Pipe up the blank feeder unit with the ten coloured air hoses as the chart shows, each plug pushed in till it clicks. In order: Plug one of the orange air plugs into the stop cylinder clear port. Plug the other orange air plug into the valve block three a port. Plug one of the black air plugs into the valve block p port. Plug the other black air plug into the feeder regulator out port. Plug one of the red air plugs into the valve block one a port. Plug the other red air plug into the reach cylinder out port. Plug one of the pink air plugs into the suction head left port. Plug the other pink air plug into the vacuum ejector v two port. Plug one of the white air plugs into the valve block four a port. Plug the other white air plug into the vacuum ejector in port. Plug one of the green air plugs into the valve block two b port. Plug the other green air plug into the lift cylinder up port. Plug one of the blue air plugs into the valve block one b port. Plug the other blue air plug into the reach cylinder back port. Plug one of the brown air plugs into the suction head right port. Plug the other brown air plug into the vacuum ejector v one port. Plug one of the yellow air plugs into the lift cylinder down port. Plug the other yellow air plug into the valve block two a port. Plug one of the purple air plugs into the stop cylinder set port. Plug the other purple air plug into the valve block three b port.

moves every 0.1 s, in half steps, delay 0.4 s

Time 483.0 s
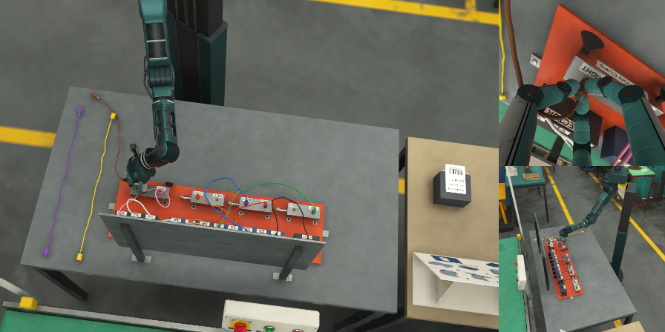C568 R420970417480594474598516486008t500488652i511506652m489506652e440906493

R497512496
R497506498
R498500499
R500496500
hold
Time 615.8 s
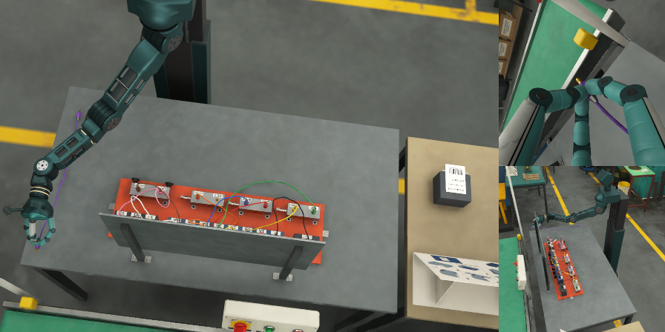C568 R343956362492561422506579561001t500500648i511507651m488507651e394922465

R500462500e502462501
R500462500e502462501
R500462500e502462501
R500462500e502462501
R500464500e502462501
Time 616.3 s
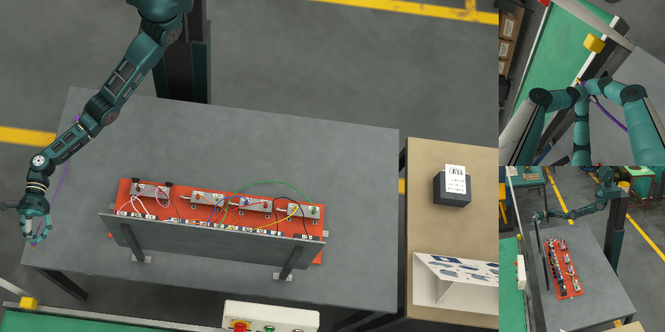C568 R343945362492561422506579561001t500500648i511507651m488507651e394912465

R500464500e502462501
R500464500e502462501
R500470500e500460500
R500478500e499462497
Re501476498
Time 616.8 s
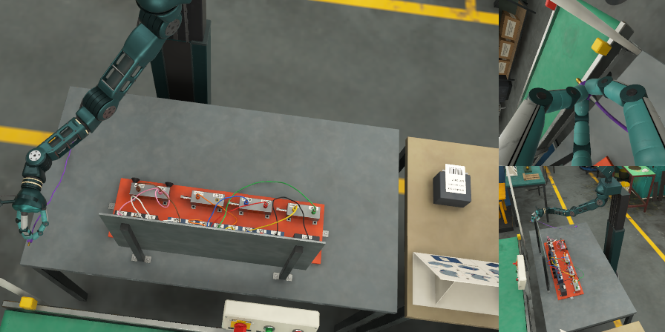C568 R343936362492561422506579561001t500500648i511507651m488507651e394902465

hold
hold
hold
hold
R503498520
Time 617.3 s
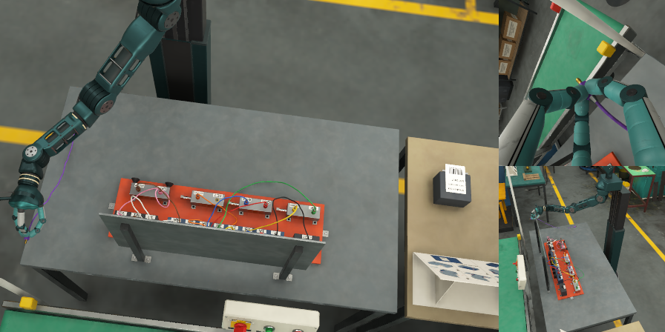C568 R343930363492562422506579561001t500500648i511507651m488507651e394895465

R506498542
R510504569
R511504586499500502500
R512506603
R513506608500500500500
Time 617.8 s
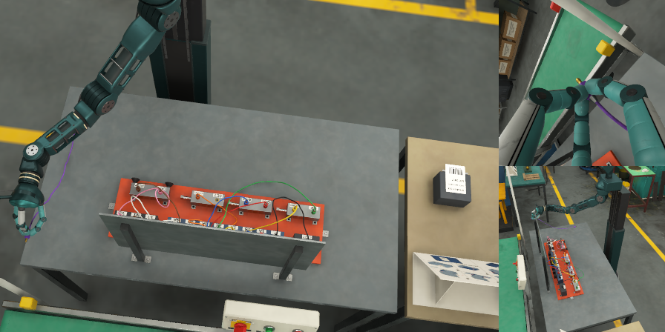C568 R343930365492562422506579561001t500500648i511507651m488507651e394897466

R514506611
R515506609
R517508610
R520508607
R530506606
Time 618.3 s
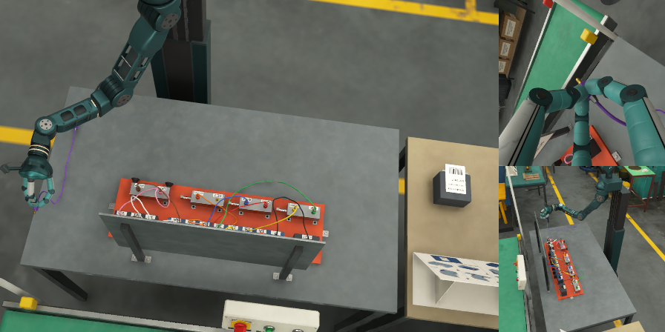C568 R347932393491562422506579561001t500500648i511507651m488507651e405919488

R542506601
R556506593
R571506583
R585506565
R595506551
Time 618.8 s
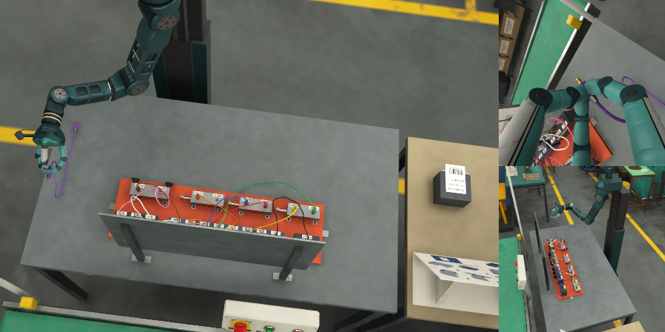C568 R354933422491561422506579561001t500500648i511507651m488507651e418929505

R604504535
R607502521
R607502509
R603500500
R584500497
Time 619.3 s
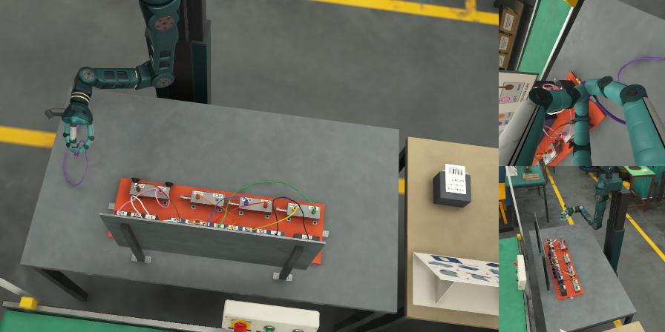C568 R377935439491562422506579561001t500500648i511507651m488507651e442934516

R562500496
R533500498
hold
hold
hold
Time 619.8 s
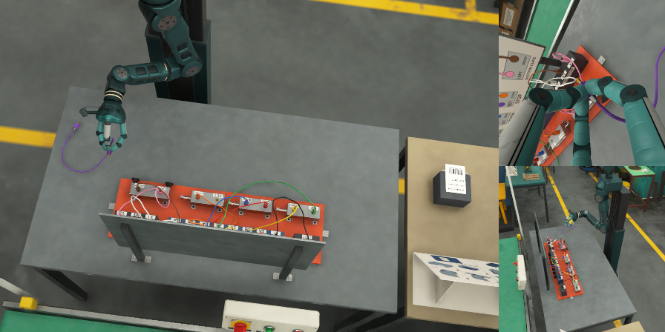C568 R401935439491562422506579561001t500500648i511507651m488507651e462931527

hold
B499500500
B490500500
R500500500 B476500500
B462500495
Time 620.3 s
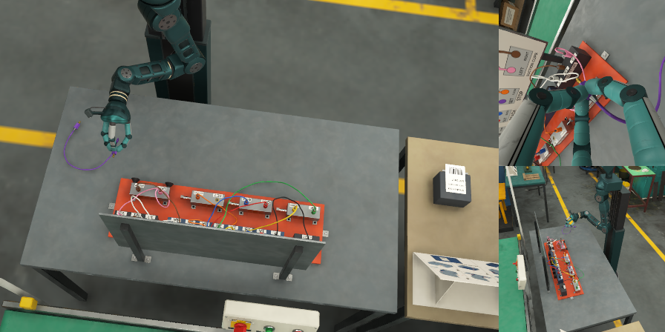C568 R402935439492562422506579561001t500500648i511507651m488507651e463931528

B458501491
B463501491
B477501493
hold
hold
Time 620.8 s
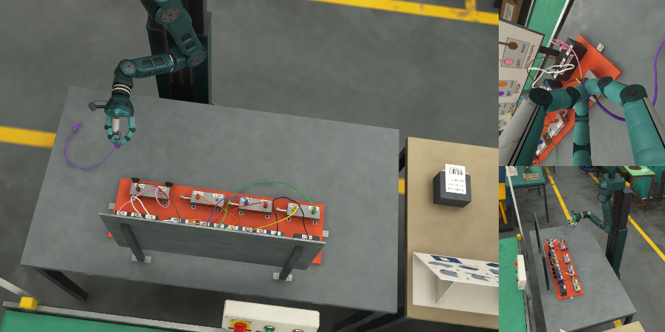C568 R405935452493562422505579561001t500500648i511507651m488507651e465931542

hold
hold
hold
hold
hold
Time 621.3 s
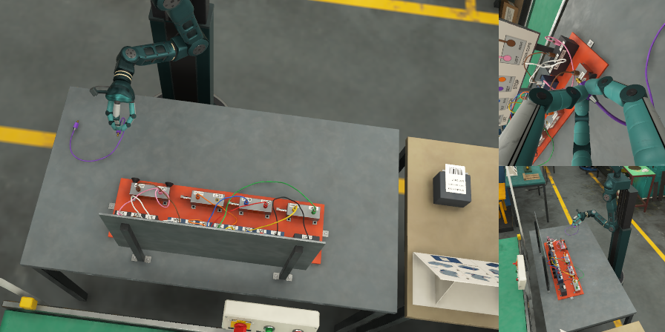C568 R404936457491562422506579562001t500500648i511507651m488507651e465931547

hold
hold
hold
B500500500
R509498500500496500500
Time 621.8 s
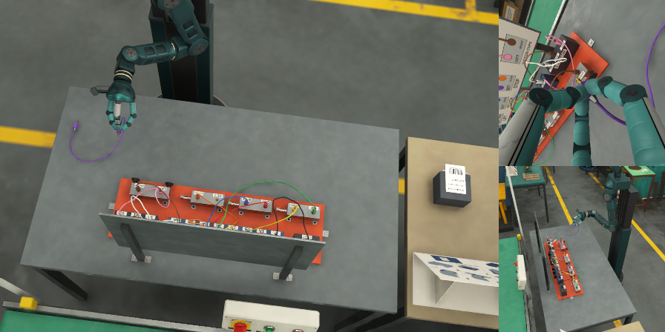C568 R405935459492561422506579561001t500500648i511507651m488507651e465931547

R525500489500492500500
R537500479501486503500
R545500477504478509500
R548498479506474515500
R547498481507472520500
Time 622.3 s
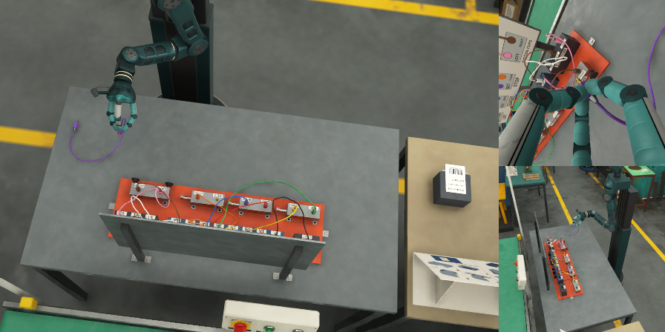C568 R407935458494561421504579561001t500500648i511507651m488507651e465931548

R545498481507470524500
R542498482509470525500
R540498481509472525500
R539498483507472524500
R540498486506472526500
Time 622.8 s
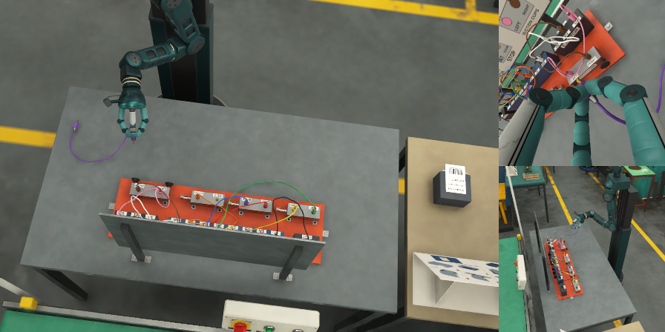C568 R420935452502566425478574564001t500500648i511507651m488507651e460931549

R539498487506472526500
R537498486504472525500
R537498486504472525500
R537498486503472527500
R539498487503472527500
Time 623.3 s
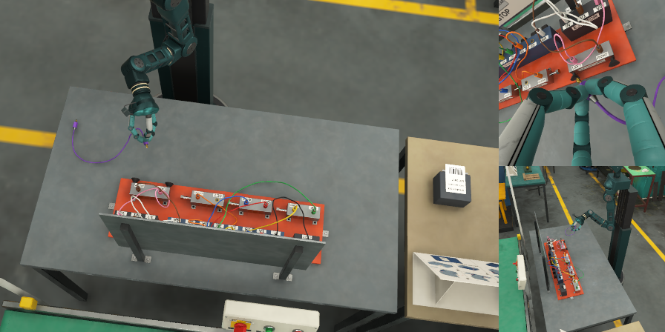C568 R431935448504571430445560558001t500500648i511507651m488507651e454933546

R539498487503472527500
R539498487503472527500
R540500490502472529500
R540500490501472528500
R543498489501472528500
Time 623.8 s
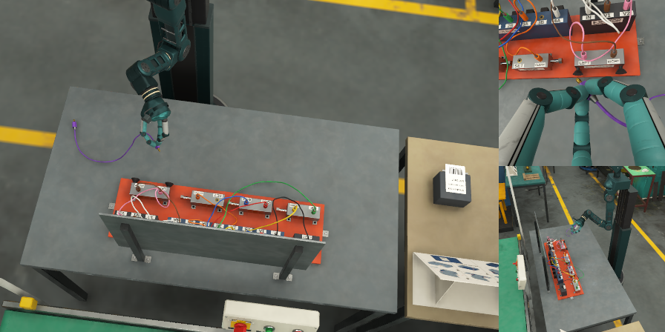C568 R441934444503575434419541542001t500500648i511507651m488507651e448934541

R544498490501474528500
R544498490501474528500
R545500493499472527500
R548500492499472527500
R550500493499474527500
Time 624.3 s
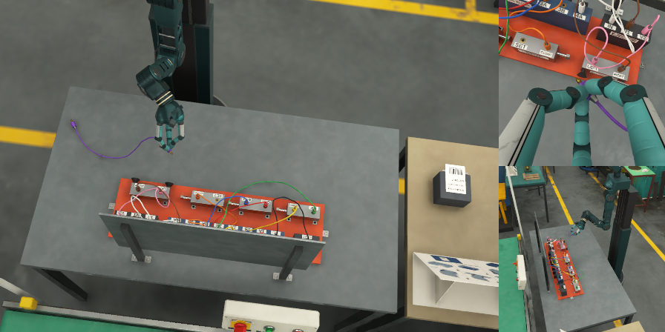C568 R452934441499576434403516520001t500500648i511507651m488507651e446934534

R551498494496474528500
R556500494496472528500
R558502494496472528500
R560502490494474527500
R563506485493474528500
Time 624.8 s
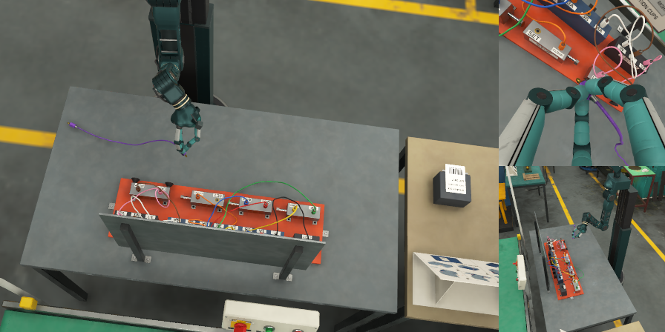C568 R465934439496574432401490496001t500500648i511507651m488507651e446933527

R565510477494476531500
R562518466496478532500
R557526456498482533500
R546534446501486535500
R532542438505490537500
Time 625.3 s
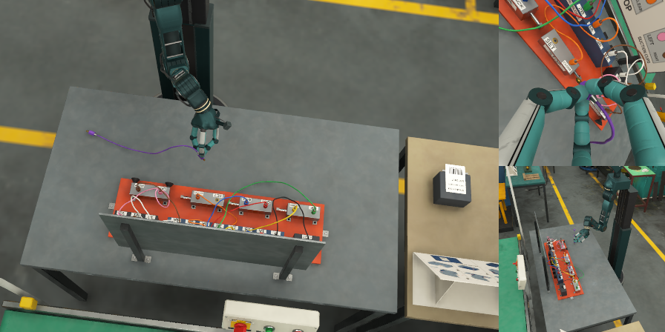C568 R481935436493569428411463474001t500500648i511507651m488507651e452932520

R521548438507492536500
R515554444510492535500
R509560455516494534500
R504564468519494531500
R502562476521496528500
